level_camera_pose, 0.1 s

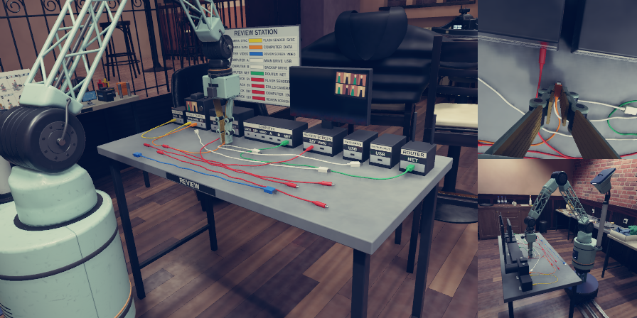R -83 437 1392, 0 100 0, 74 0 -68, 13. Base. Camera 466, -3 36 93, 100 8 0
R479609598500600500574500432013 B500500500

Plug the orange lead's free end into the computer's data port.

R479609598500600500573500432007
